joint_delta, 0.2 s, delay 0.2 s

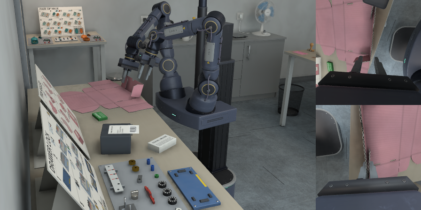R joints 27 -3 41 129 -27 41 -61, 365 -179 40, 34 7 -94, 94 0 34, 7. L joints -35 11 16 113 -32 59 -26, 346 5 109, 33 -9 -94, -94 0 -33, 35. Torso joints 353. Base. Camera 1228 1650 659, -48 -80 -35, -86 51 1

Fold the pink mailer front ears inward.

R500500501500499501500494 L566452463558502451412506 B500500500
